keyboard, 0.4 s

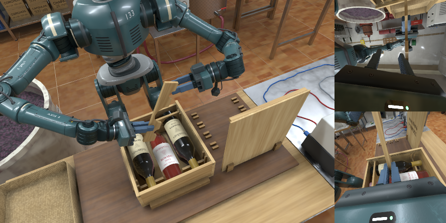R -121 634 462, 83 43 36, 40 0 -92, 8. L -27 535 549, -96 21 -17, 10 -33 -94, 48. Base. Camera 876, -7 77 64, 100 9 0

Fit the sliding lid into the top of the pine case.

R> d1 f1 s35 k7 j16 x8 L> d11 f9 s4 k10 e10 l10
